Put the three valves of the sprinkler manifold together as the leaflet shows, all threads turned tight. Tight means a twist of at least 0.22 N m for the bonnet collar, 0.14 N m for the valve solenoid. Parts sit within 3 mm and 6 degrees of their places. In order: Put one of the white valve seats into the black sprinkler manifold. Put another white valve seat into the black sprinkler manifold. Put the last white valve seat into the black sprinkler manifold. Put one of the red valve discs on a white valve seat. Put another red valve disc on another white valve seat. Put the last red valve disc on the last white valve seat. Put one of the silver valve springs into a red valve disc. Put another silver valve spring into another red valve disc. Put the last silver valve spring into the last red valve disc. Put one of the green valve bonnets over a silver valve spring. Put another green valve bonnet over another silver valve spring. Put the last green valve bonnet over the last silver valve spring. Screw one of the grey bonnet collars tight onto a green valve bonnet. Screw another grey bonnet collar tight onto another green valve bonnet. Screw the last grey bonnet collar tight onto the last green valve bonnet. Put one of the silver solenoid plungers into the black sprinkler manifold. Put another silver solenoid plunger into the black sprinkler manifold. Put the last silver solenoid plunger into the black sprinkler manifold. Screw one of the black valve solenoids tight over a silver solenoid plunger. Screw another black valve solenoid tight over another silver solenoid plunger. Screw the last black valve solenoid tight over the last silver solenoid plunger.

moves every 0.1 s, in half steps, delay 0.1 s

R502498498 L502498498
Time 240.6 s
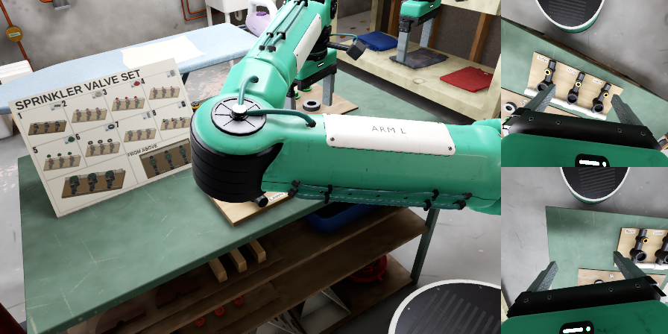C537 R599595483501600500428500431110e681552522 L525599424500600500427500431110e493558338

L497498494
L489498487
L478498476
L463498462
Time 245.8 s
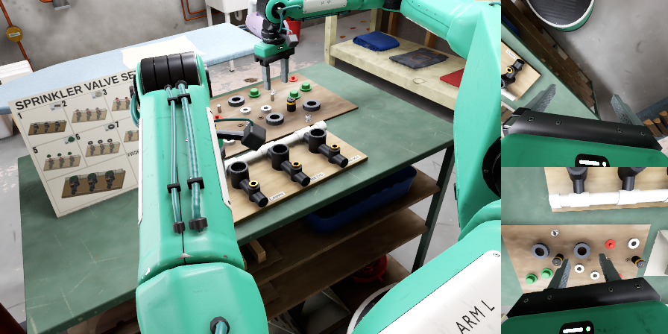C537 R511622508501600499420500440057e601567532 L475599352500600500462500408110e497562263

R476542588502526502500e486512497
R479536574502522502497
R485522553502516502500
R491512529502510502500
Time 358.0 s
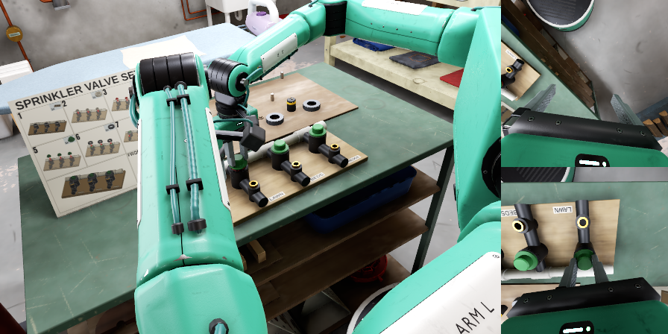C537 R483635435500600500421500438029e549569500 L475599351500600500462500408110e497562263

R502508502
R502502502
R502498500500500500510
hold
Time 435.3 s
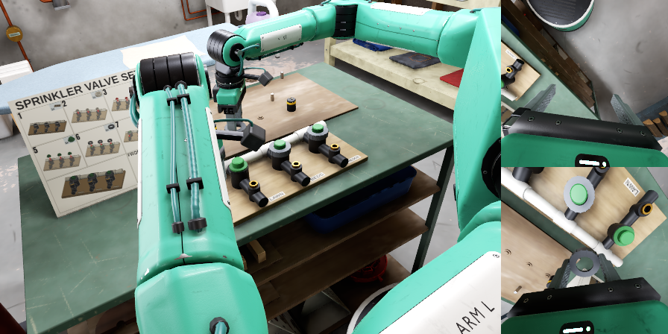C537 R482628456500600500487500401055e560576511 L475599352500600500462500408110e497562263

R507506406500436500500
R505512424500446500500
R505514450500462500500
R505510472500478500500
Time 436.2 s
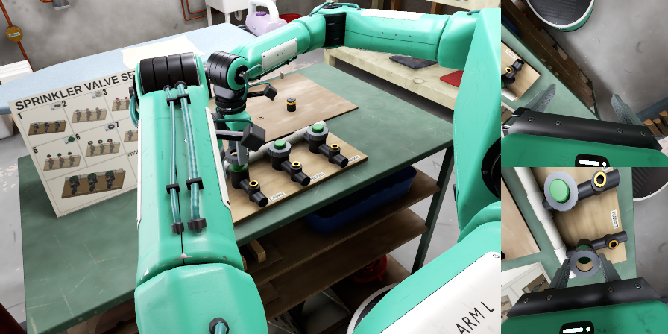C537 R483631435500600500539500408055e549578501 L475599352500600500462500408110e497562263

hold
R504498502
R504498504
hold
hold
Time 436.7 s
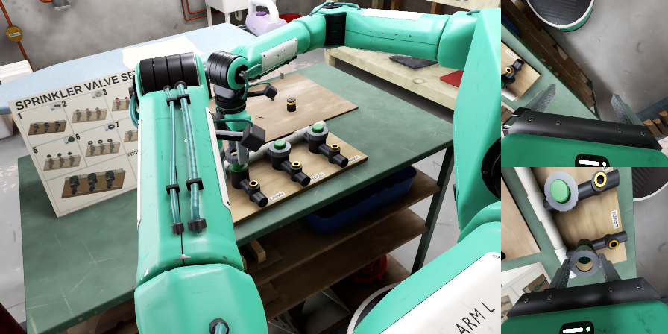C537 R484631435500600500539500408055e549577501 L475599351500600500462500408110e497562263

hold
R502500500
R502504500
R502508500
R502510500
R502508502
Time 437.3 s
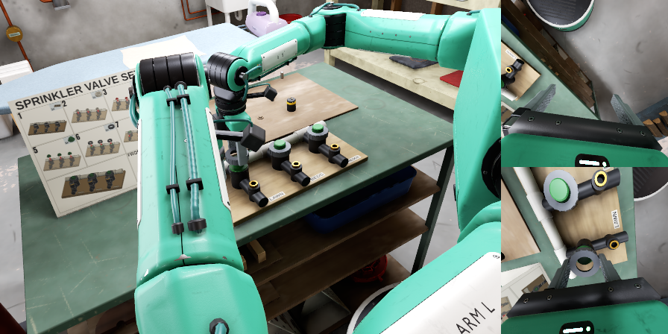C537 R483632435500600500539500408055e549578501 L475599351500600500462500408110e497562263

R502508502
R502508502
R502508500
R502508500
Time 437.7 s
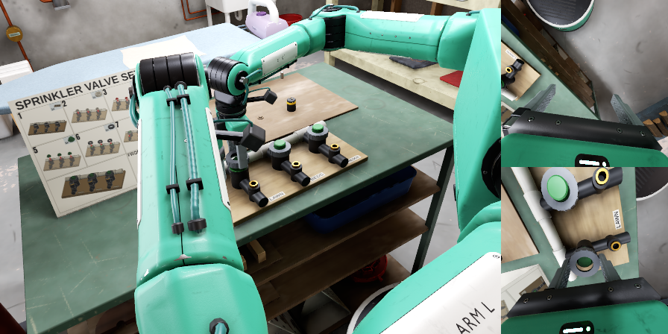C537 R483635435500600500539500408055e549579501 L475599351500600500462500408110e497562263

R502508500
R502508500
R504508500
R504508502
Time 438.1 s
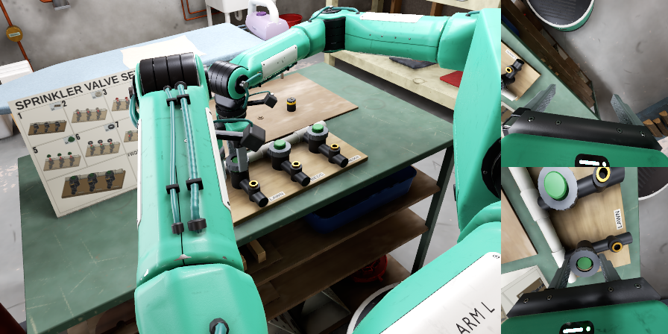C537 R483637435500600500539500408055e549581501 L475599351500600500462500408110e497562263

R502510502
hold
R502498502
hold
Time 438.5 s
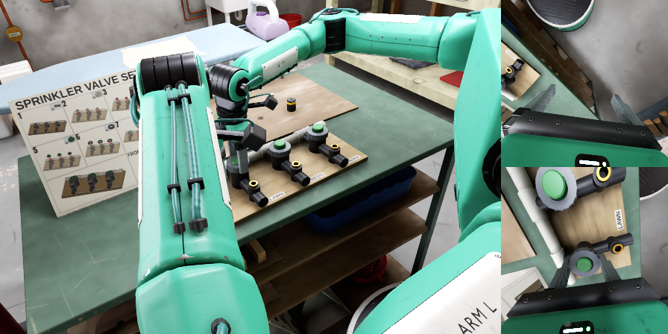C537 R484638435500600500539500408055e549581501 L475599351500600500462500408110e497562263

hold
hold
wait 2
R502498502500522502500
R502500500500546502500
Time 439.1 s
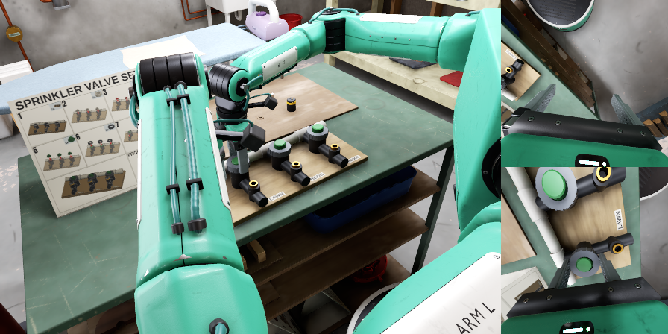C537 R484638435500600500533500405055e549581501 L475599351500600500462500408110e497562263

R502500500500572500500
R502500500498592500500
R502500500498602500500
R502500500498604500500
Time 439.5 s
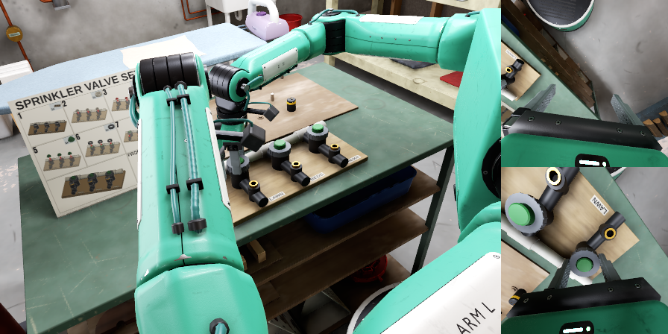C537 R484638435500600500479500402055e549582501 L475599351500600500462500408110e497562263

R500500500498602502500
R500500500498602502500
R500500500498604502500
R500500502498602502500
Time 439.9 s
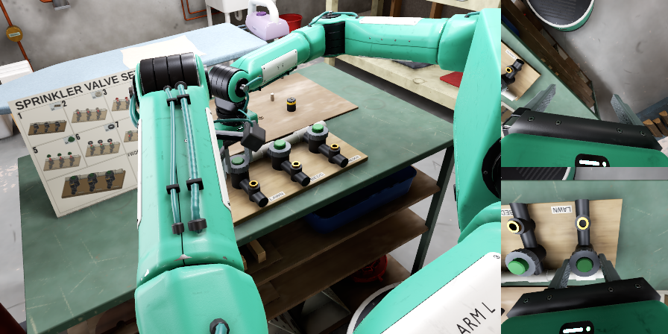C537 R483638435501600500416501446055e549583500 L475599351500600500462500408110e497562263

R500500502498602502500
R500500502500604502500
R500500502500604502500
R502500502500602502500
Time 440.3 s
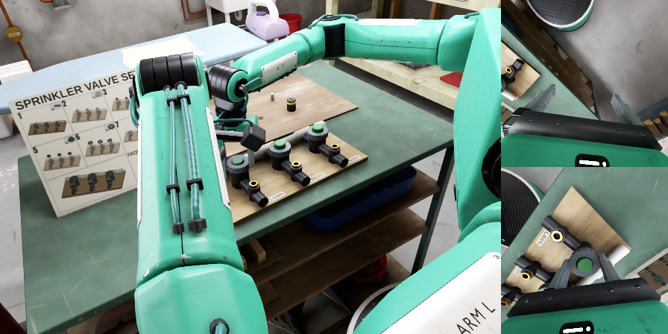C537 R483638435501600500402501521055e549585500 L475599351500600500462500408110e497562263

R502500502500602502500
R502500502500604502500
R502500502500602502500
R502500502500602500500
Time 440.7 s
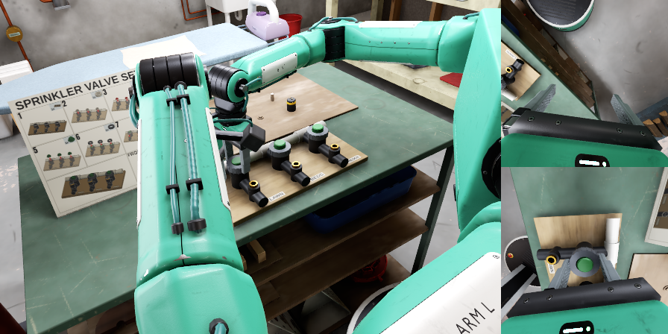C537 R483638435500600500446500584055e549587500 L475599351500600500462500408110e497562263

R502500502500602500500
R502500502500602500500
R502500502498604500500
R502500502498604500500
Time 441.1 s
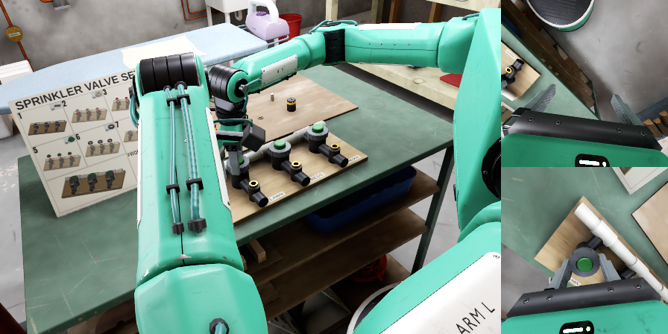C537 R483638435500600500521500598055e549589500 L475599351500600500462500408110e497562263

R504500502498602500500
R504500502500602502500e502508500
R504500502500604502500
R504500502498604502500
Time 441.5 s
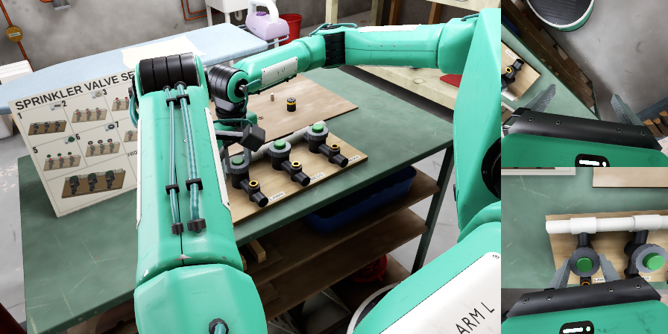C537 R483638435500600501584500554055e550591499 L475599351500600500462500408110e497562263

R504500502498602502500
R504500500498598502500
R504500500500580500500
R502500500500558500510
